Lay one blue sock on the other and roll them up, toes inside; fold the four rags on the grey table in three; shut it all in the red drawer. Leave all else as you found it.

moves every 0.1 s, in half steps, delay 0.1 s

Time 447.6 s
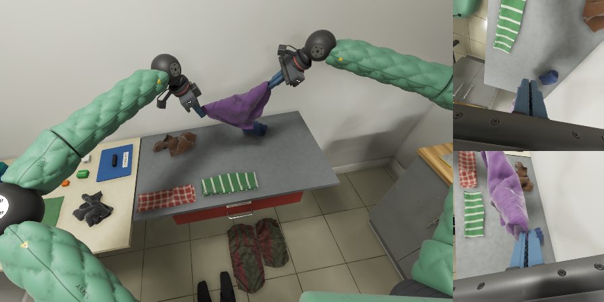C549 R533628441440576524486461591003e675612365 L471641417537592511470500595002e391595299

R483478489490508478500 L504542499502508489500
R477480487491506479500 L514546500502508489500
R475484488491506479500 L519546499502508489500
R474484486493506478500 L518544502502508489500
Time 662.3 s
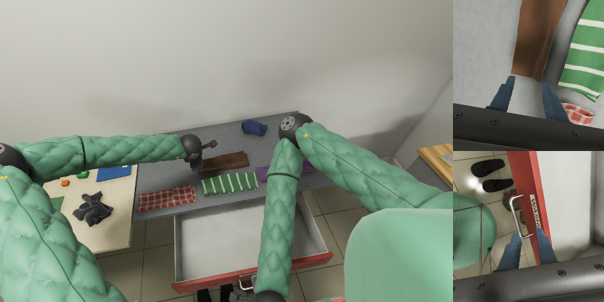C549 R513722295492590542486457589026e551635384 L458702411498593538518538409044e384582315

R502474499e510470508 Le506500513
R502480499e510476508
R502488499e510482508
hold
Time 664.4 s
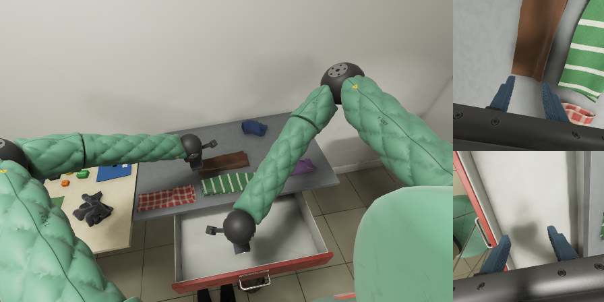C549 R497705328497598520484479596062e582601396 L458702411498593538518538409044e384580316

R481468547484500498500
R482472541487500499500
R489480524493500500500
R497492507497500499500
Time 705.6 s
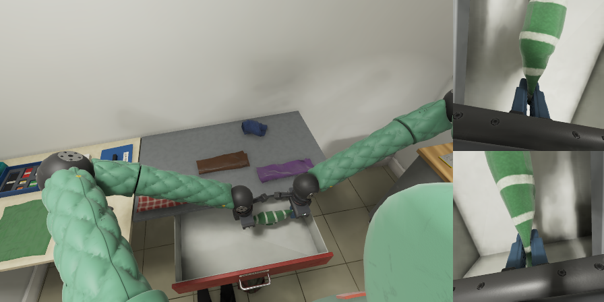C549 R554734360491600498483500599010e665614381 L509734353514599502517500401006e398609331

R500538500 L499538498
R499538498 L499538498e504546495
R498536497 L499538498e493562483
R499536498 L498538497e496558483
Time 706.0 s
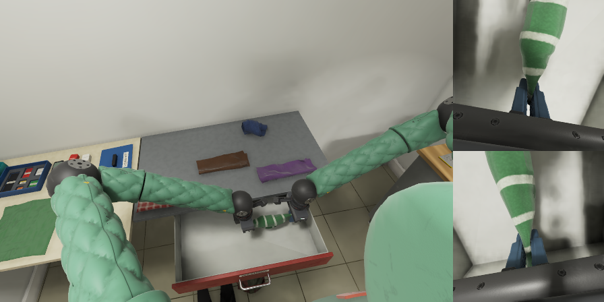C549 R554743360491600498483500599010e665623380 L509743353514599502517500401006e399617330

R499536498 L498536497e506540494
R501536497 L499536498
R501524497 L502524499
L501510497
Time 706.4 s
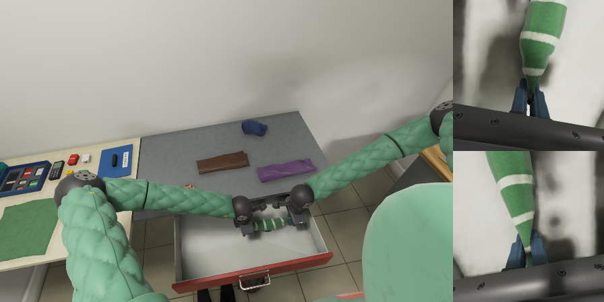C549 R554751360491600498483500599010e663628380 L509751353514599502517500401006e399627328

R499498498
hold
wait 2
R499498498
R497498499 L497498499
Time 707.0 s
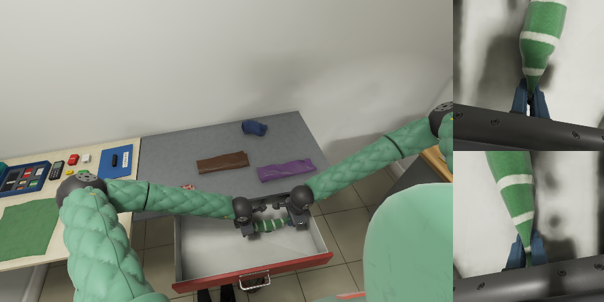C549 R554752360491600498483500599010e662629380 L509752352514599502517500401006e399628328

hold
hold
hold
R499500498 L501500497
R499504498 L501504497
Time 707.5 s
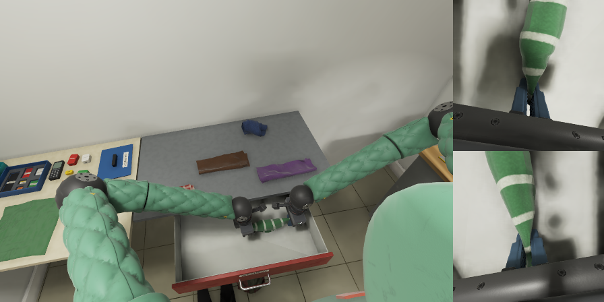C549 R553752360491600498483500599010e662629380 L509752353514599502517500401006e399628328

R501506497 L499506498
R501506497 L499508498
R501508497 L499508496
R499508498502500499500 L499508496
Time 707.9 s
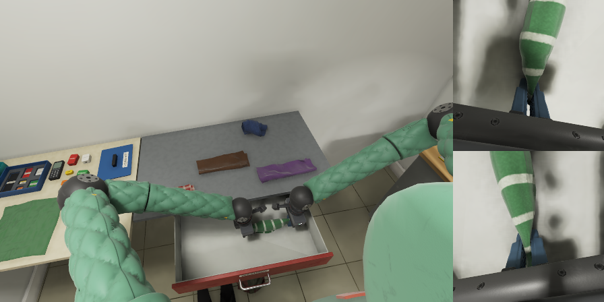C549 R554754360491600498483500599010e662630380 L509754353514599502517500401006e399629328

R499506498 L498508497
R499496498500500500500 L499498498
hold
hold
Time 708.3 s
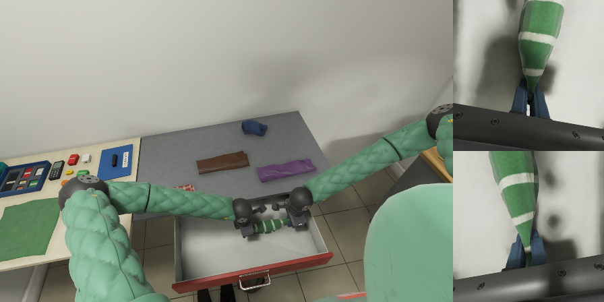C549 R554755360491600499483500599010e662631380 L509754353514599502517500401006e399630327

L498498497
hold
hold
R498496497 L499498498501500502506
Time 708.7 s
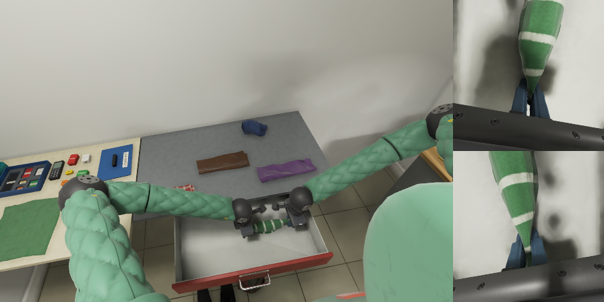C549 R554755360491600499483500599010e662631380 L509754352514599502517500401006e399630327

R498496497499500498514 L499498498501500502518
hold
R501496497502500499528 L499498498500498500523
L499496498
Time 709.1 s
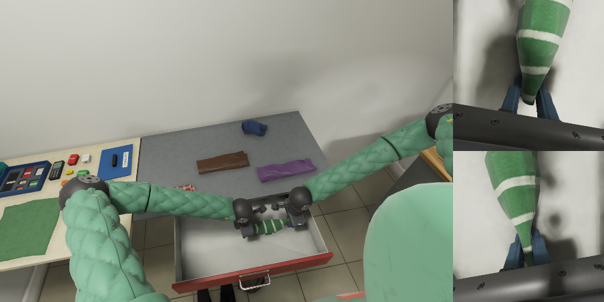C549 R553755360492600498483500599024e661630380 L509755353513599503517501401034e399630327

R501496497 L499496498500500500500
L499496498
R499496498500500500513 L501496497500500500514
hold
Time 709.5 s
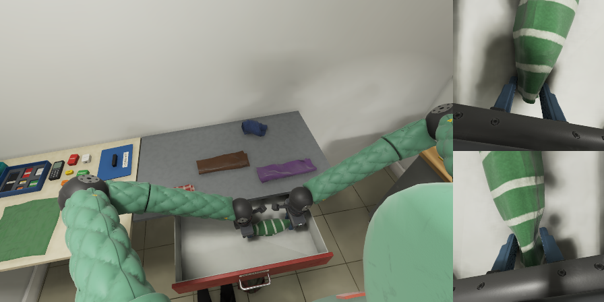C549 R554754360492600499483500599048e661630380 L509754353513599503517500401048e399630327

R499496498500500500514 L499496498500500500513
hold
R499494498500500500514 L499496498500500500514
L501496497
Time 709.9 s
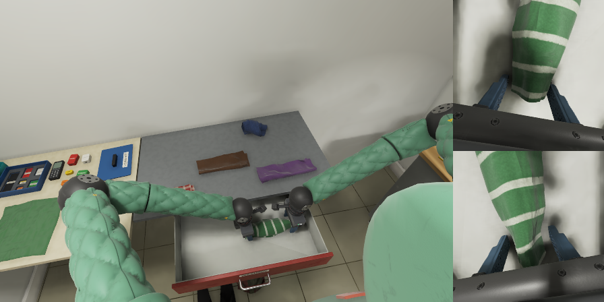C549 R553754360492600499483500599075e662630380 L509754353513599502517500402075e399629327

R501496497500500500513 L501496497500500500514
R501496497
R498494497 L499494498
R498482497 L499482498
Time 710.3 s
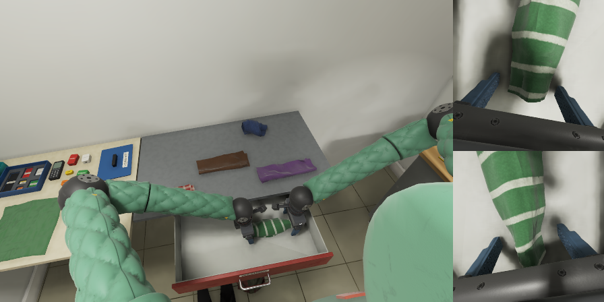C549 R554753360492600499483500599092e662630380 L509754353513599502517500402092e399629328

R499472498 L499472498
R499468498 L499468496
R499468498 L499466498
R499468498 L499468498e498480504
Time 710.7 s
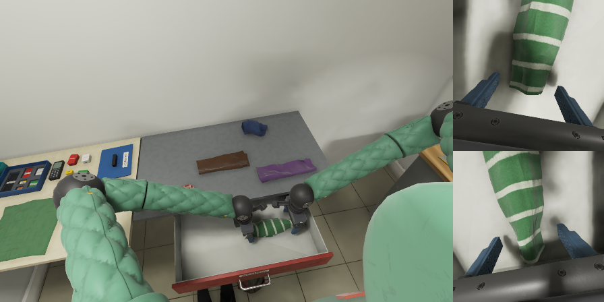C549 R553748360492600499483500599092e663628380 L509748352513599502517500402092e398627327

R501470497 L499472498e498480504
R501480497 L499482498e499488503
R499492498 L499492498
hold
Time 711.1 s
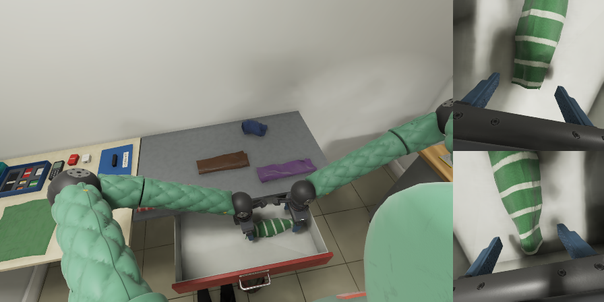C549 R554743360492600499483500599092e665625380 L509743352513599502517500402092e397623327

hold
R488502496498500508496 L514502500502500492496
R477506494498500518500 L527504501503500483500
R474508493497500524500e512514489 L533506502504502481500
R474506493497500524496 L533506502504502481496
